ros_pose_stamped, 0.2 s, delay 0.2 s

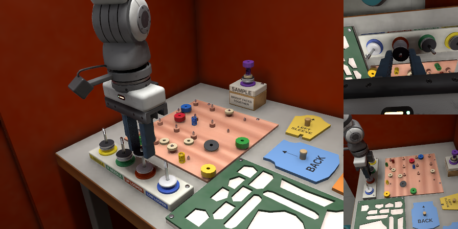R 449 -54 71, 0 0 -100, 52 85 0, 31. Base. Camera 7 -243 368, 86 25 -45, 23 -97 -9
pose: {position: {x: 0.4488, y: -0.0538, z: 0.0706}, orientation: {x: -0.271, y: -0.963, z: -0.001, w: 0.002}}
gripper: {position: 0.0306}
base: {forward: 0.0000, left: 0.0000, turn_left: 0.000}

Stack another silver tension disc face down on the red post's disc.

pose: {position: {x: 0.4490, y: -0.0537, z: 0.0671}, orientation: {x: -0.271, y: -0.963, z: -0.001, w: 0.002}}
gripper: {position: 0.0225}
